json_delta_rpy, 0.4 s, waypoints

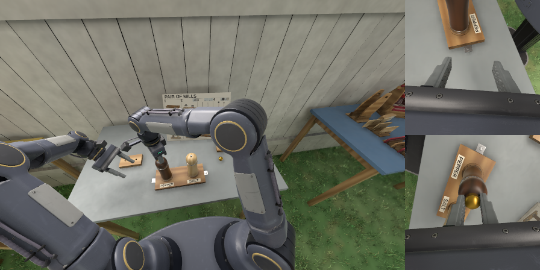R 407 126 188, 0 0 -100, 87 50 0, 23. L 419 287 127, -23 -67 -70, -95 32 0, 67. Base. Camera 52 -10 697, 67 -11 -73, -15 -99 0

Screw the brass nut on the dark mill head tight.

{"right": {"position": {"x": 0.9, "y": 0.3, "z": 0.2}, "rotation": {"roll": -0.1, "pitch": 0.0, "yaw": -49.2}, "grip": 0.31}, "left": {"position": {"x": 0.0, "y": 0.1, "z": 0.0}, "rotation": {"roll": 0.1, "pitch": -0.1, "yaw": 0.0}}, "base": {"forward": 0.2, "left": 0.1, "turn_left": 0.0}}
